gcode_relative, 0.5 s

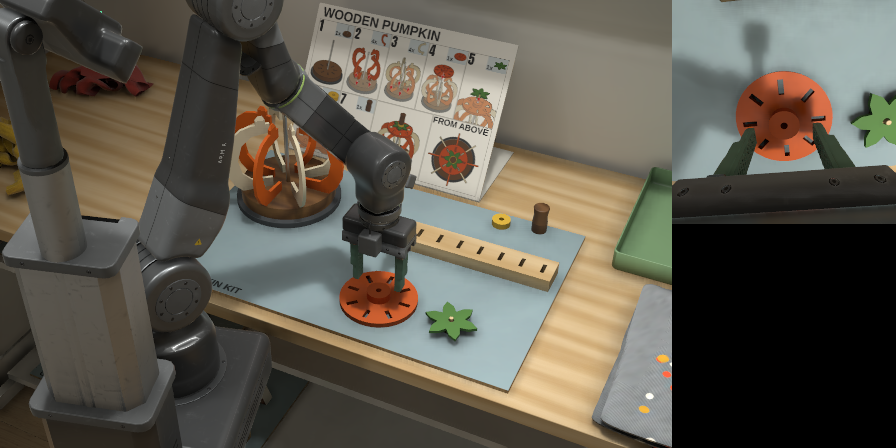R 274 -289 61, 0 0 -100, -27 -96 0, 64. Camera -962 -487 1137, 77 17 -61, 20 -98 -2

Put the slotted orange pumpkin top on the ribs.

G91 G1 X0.0 Y0.0 Z-28.5 A-0.2 B-0.3 C0.4 S24.4
